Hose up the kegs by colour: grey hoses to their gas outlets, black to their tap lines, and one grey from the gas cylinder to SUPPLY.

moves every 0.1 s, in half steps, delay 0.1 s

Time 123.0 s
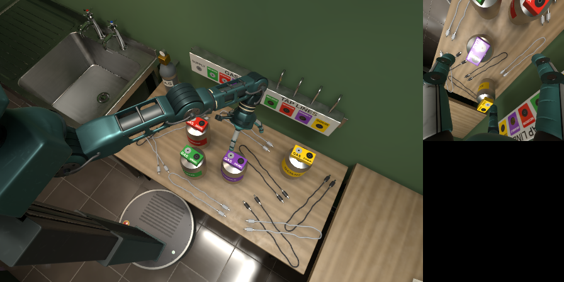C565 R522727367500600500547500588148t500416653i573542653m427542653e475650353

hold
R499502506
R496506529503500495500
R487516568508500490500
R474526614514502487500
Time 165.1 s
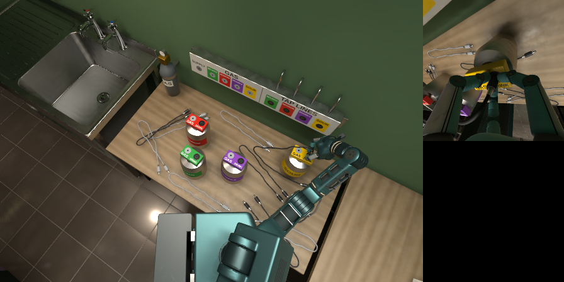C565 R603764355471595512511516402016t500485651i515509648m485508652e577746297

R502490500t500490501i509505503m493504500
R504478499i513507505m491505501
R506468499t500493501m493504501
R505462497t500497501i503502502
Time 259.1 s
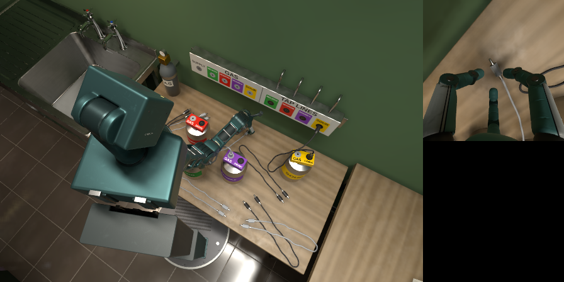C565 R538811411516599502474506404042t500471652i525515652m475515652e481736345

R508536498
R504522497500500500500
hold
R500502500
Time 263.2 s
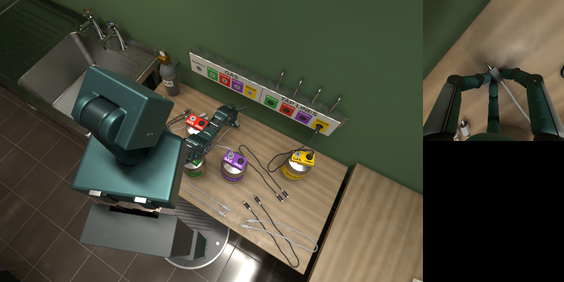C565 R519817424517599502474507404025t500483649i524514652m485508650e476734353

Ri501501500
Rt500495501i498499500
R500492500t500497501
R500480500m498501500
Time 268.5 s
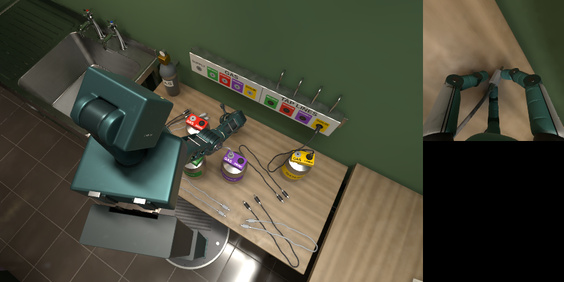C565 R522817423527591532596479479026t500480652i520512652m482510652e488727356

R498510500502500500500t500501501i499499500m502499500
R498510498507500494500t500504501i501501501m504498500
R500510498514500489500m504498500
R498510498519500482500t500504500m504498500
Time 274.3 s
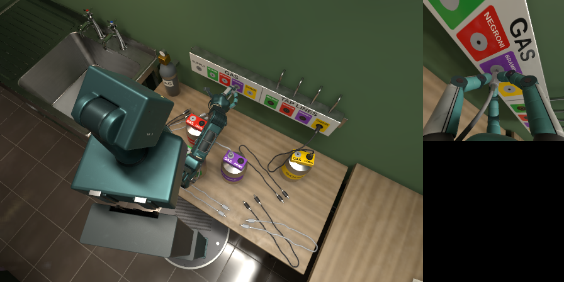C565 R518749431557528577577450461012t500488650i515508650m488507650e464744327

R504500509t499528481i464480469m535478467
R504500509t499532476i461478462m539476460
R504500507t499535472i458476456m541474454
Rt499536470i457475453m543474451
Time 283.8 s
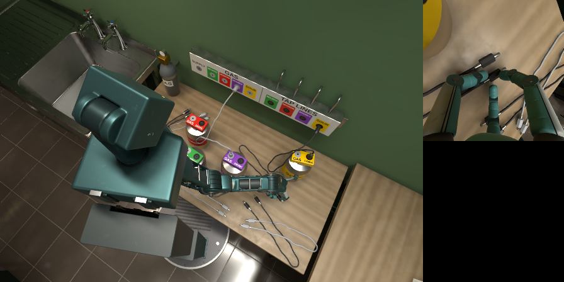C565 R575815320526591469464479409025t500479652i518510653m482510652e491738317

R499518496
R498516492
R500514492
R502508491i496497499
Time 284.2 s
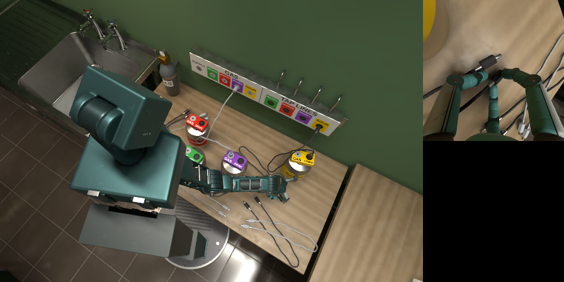C565 R576817319528591469464480409028t500480652i522513653m482510652e492737317

R499508494500500502500
R497508496498500500500t500502500i499499500m502499500
R497508496495500497500t500504500m504498500
R497508496493500495500i501500500
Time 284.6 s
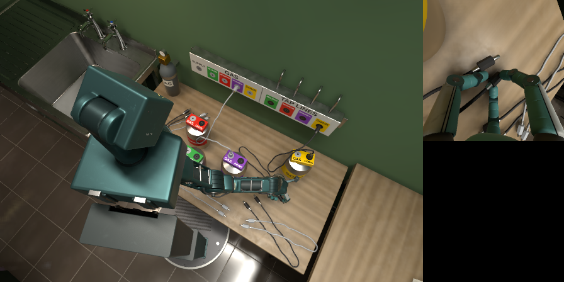C565 R577817318528591468464479409025t500480652i519511652m482510652e493737317

R498508498488502492500t500504500m504498500
R496506501486502491500t500499500i499499500m501500500
R494506501485500489500t500503498i493496497m505497497
R494506501488500490500t500507497i488493495m510494495
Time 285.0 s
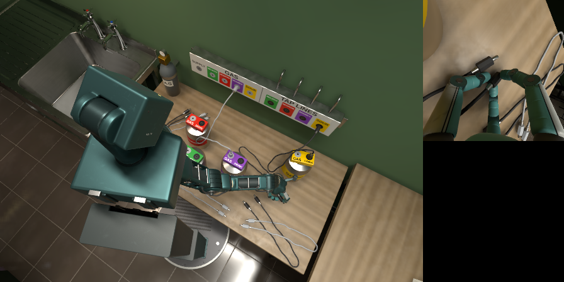C565 R577817318533586461462475411021t500484652i520511652m485509652e490738318

R496506501491500494500t500509496i486492493m513493493
Ri488493494
R498504500
hold
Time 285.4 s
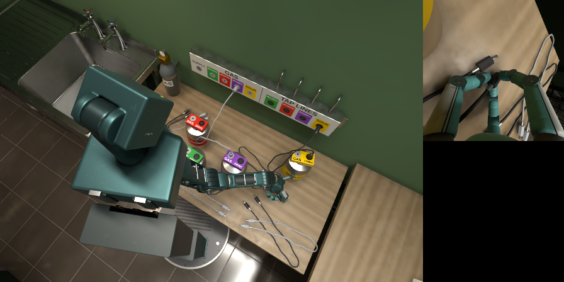C565 R577817318538582456460471413017t500485651i517510651m486508651e488739319

R498502500t500511495i483490491m517490490
R498498500t500524485i468481476m532482474
R498490498t500536471i456475454m544475452
R498480500t500533475i458476459m541477458
R500472500t500526482i463479467m535480469
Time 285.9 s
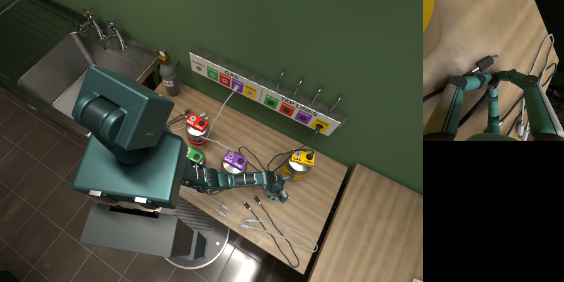C565 R576816318537582456461471413014t500488650i517510651m488507650e487739319

R500470500t500525484i464479469m534481471
R500472500
R500482500
hold
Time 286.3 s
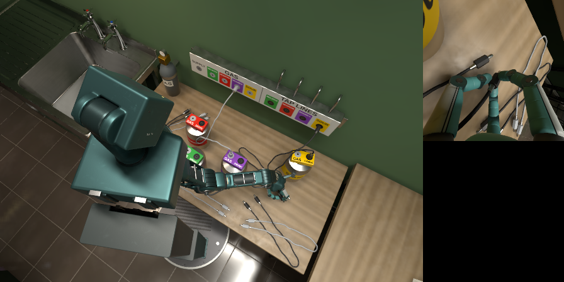C565 R576811318537582456461471413014t500488649i517510651m488507650e485740319

hold
hold
R485480507509502502500
R471456516518506507500
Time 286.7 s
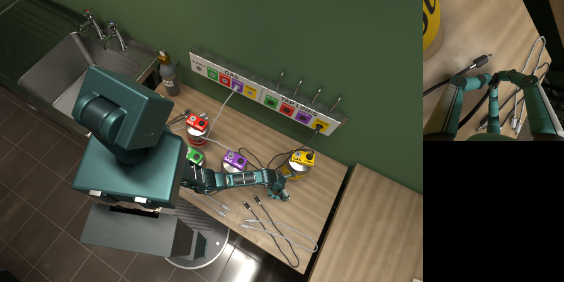C565 R575809318537583457460472412014t500488649i517510651m488507650e484741319

R450430527529510512500
R438414535536512517500t500528480i460477461m538479465
R429402543539512521500t500532477i457476455m541477459
R428398546541512522500t500535472i454474448m544476452
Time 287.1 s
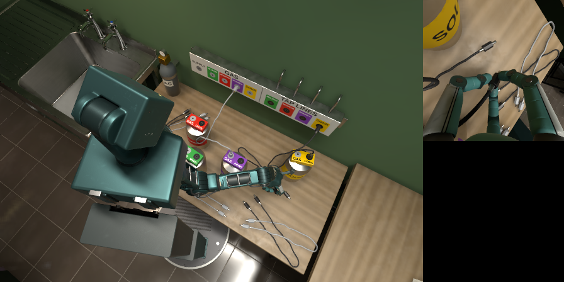C565 R565795324527592473457487411014t500488649i517510651m488507650e477743317

R426398546541510522500i454474448m544476452
R426398546541508522500t500534473i454474448m544476453
R426398546542508524500i454474448m544476453
R426398548542508524500
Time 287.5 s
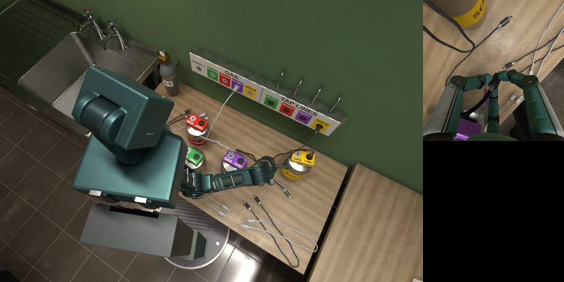C565 R549774334512599500451505413013t500488649i516509651m488507650e473744316

R424404548539506523500
R426414546537504523500
R431434541533502522500i454474447m544476453
R442452534528502519500t500534474i454474447m544476453
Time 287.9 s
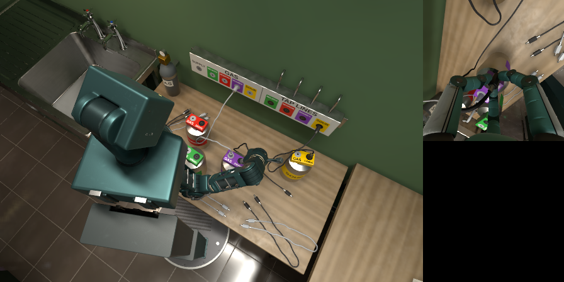C565 R532754345496596528446521419013t500488649i516509651m488507650e473744315

R459476527521502514500i454475447m544476453
R473492518515500511500i454475447m544476453
R486504509507500507500i454475447m544477453
R495506505505500503500m544477453
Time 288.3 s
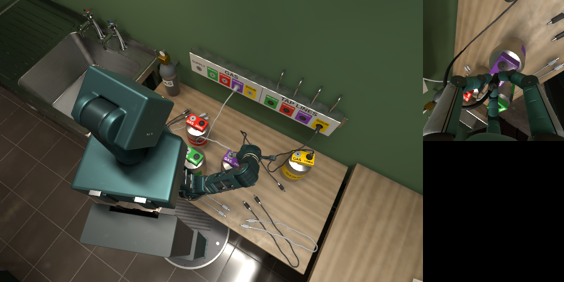C565 R525751350489592538444526421013t500488649i516509651m488507650e471744315

R498506502t500533474i454475446m544477453
Ri454475446m544477453
Rt500530479i457476454m541479461
Rt500525484i460479462m537482469
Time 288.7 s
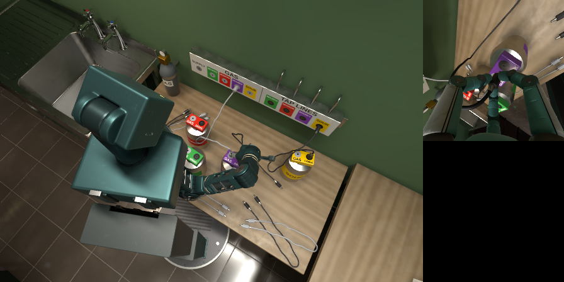C565 R525752350488591539443526422013t500488649i516509651m488507650e469744315

Rt500523486i462480465m535483472
Ri462480465m535483472
Ri462480465m535483472
Ri462480465m535483472
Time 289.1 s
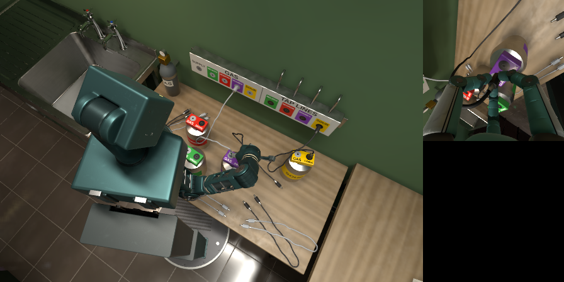C565 R525752350488591539443526422014t500488649i517510651m488507650e469744315

Ri462480465m535483472
R500502500i462480465m535483472
R500510500i462480465m535484473
R500520498i461480465m535484473
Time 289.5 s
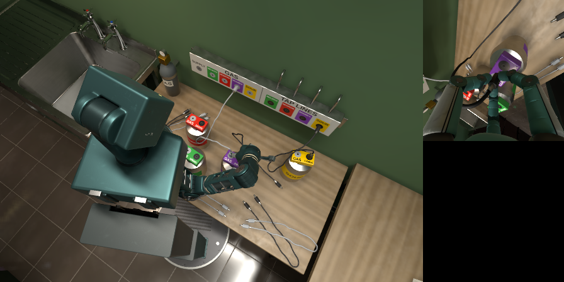C565 R525753350488591539443526422014t500488649i516510651m488507650e469745315

R498524498i461480465m535484473
R500524500i461480465m535484473
R500518500i461480465m535484473
R500514500i461480465m535484473
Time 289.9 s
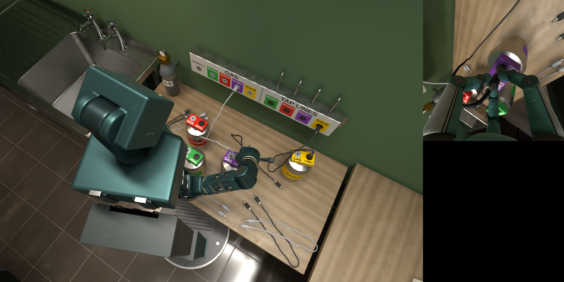C565 R525757350488591539443526422014t500488649i516510651m488507650e466745315

R500512500i461480464m535484473
R500512500i461480464m535484473
R500512500i461480464m535484473
R500510500i461480464m535484473
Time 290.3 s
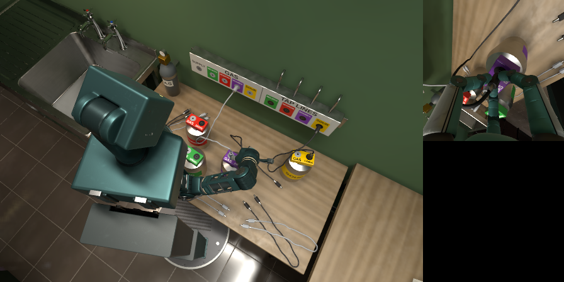C565 R525760350488591539443526422014t500488649i516509651m488507650e465745315

R500512500t500525484i460479461m537483470
R500514502t500529480i457477454m540481464
R500512502498500502500t500532476i455476447m543479457
Rt500534475i454475445m544478455
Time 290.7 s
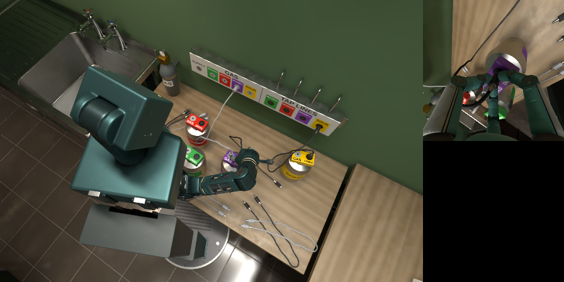C565 R525761350488591539443526422013t500488649i516509651m488507649e464745315

Rt500533475i454475444m544478455
Ri454475444m544478455
Ri454475444m544478455
Ri454475444m544478456
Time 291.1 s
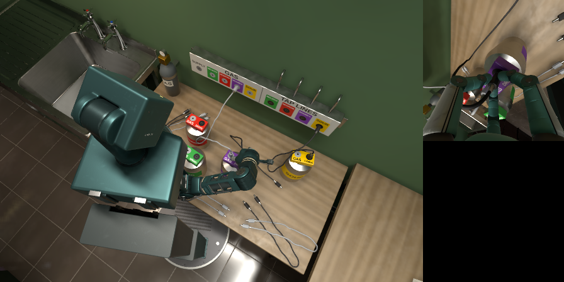C565 R525761350488591539443526422013t500488649i516509651m488507649e464745315

R498506502i454475444m544478456
R498510502i454475444m544478456
R498514502i454475444m544478456
R499518504i454475443m544478456
R499516504t500532476i454475443m544478456
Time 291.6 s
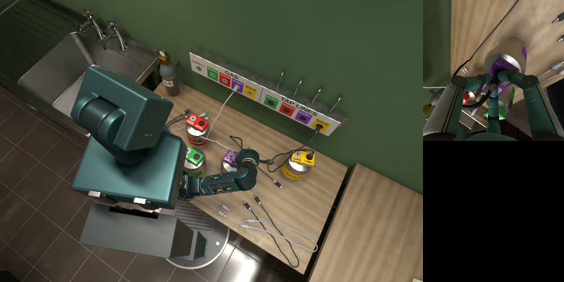C565 R525762350488591539443526422013t500488649i516509651m488507649e464745315

R499512504t500535471i456474452m543475452
R499510504
hold
hold
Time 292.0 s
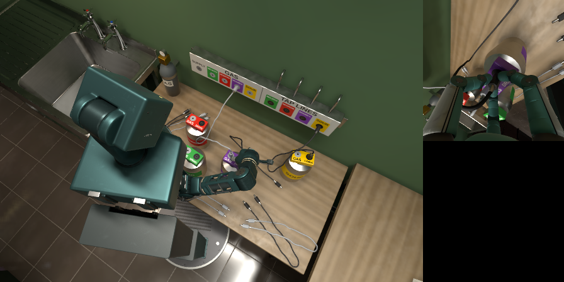C565 R525762350488591539443526422012t500489649i516509651m488507649e464745315

R500506502500500500500t500531477i459476460m540477461
R500502500498500498500t500526482i463479468m535480469
R500498502487500499500t500522486i468482475m530483476
R498496502477498497500t500517491i474485482m525486483
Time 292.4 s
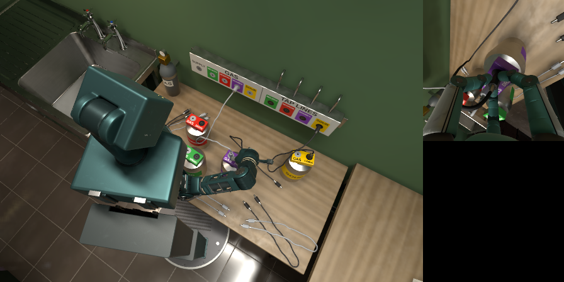C565 R525762350489592537443525421013t500488649i516509651m488507649e464745315

R499494504471496496500t500511495i481489489m518490490
R498492502471498496500t500505498i489494494m511494495
R498494500481498496500t500504498i491495495m510495495
Ri493496497m509495496
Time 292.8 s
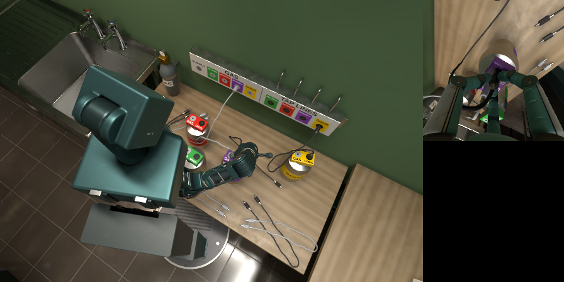C565 R525761350491598518445510417014t500487650i516509651m487507651e467745316

Rt500503499i495497498m508495496
Rm507496496
Rt500503499i496497498
Rm506496497
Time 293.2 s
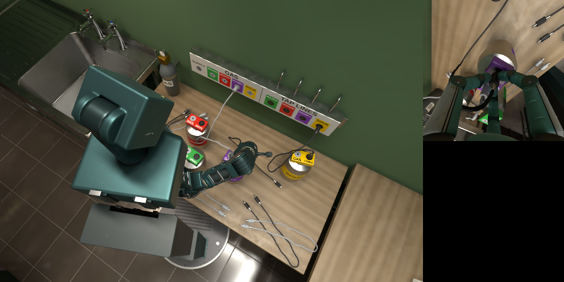C565 R525761350492598517446510417015t500486651i516509651m487508651e467745317

Rt500515492i482489489m520488487
Rt500527481i467481472m534480469
R500500500t500529479i464479469m536478465
Rt500531476i461477463m539477459
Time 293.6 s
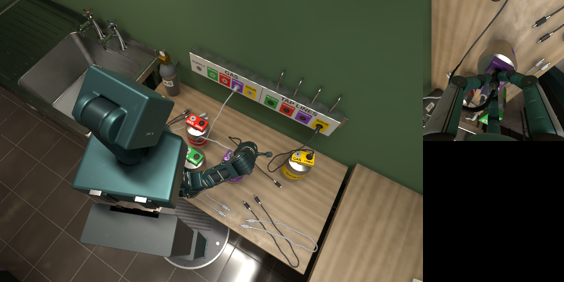C565 R525761350492598517446510417012t500488650i515509650m488507650e467745317

Rt500533472i458476457m542475452
Rt500530477i462478464m539477459
Rt500533474i459476458m542475453
Rt500534471i457475454m543475449
Ri457475455
R500502500
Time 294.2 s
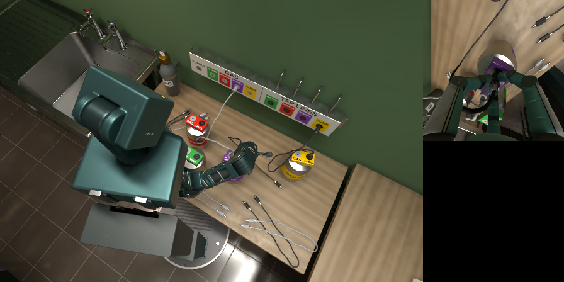C565 R525761350492598517446510417011t500489649i515508650m488507650e467745317

R500508500
R500516500t500532474i459476459m541475453
R498524500i459476458m542475453
R498530502t500534472i457475455m543475450
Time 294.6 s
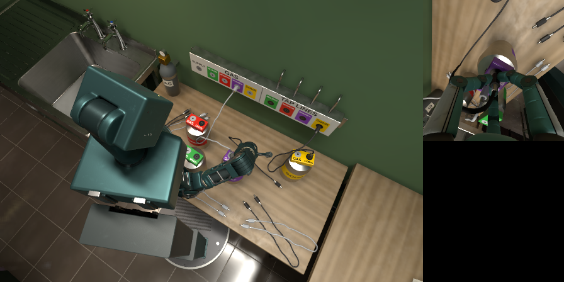C565 R525761350493598517446511417011t500489649i515508650m488507650e467745317

R500534502i457475454m543475452
R500536502
R500536502
R500532502
